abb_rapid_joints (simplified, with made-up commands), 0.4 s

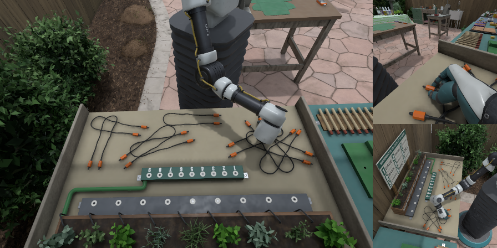R joints 23 16 71 63 -101 -43, 419 -192 15, -49 31 -82, 54 84 0, 3, tips 16 33 125, 15 60 126, 6 44 74, -10 40 66, -21 39 60. Torso joints 455. Base. Camera 500 -788 758, -39 41 -83, 77 64 -4
MoveAbsJ [23.4,15.5,71.0,63.4,-100.7,-43.1], v10, fine, tool0;
g_MoveTo 3.2;
Set_thumb [16.2,33.5,125.3];
Set_index [15.5,59.8,126.2];
Set_middle [6.3,43.7,74.0];
Set_ring [-9.9,40.0,66.1];
Set_little [-21.4,39.2,59.6];
Set_torso [454.8];
Set_base [0.0,0.0,0.0];

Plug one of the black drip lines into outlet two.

MoveAbsJ [22.8,15.9,73.4,63.9,-101.5,-41.3], v30, fine, tool0;
g_MoveTo 0.0;
Set_thumb [16.4,49.0,119.4];
Set_index [17.8,45.1,120.3];
Set_middle [6.3,43.8,69.4];
Set_ring [-9.9,39.9,61.5];
Set_little [-20.4,40.3,55.0];
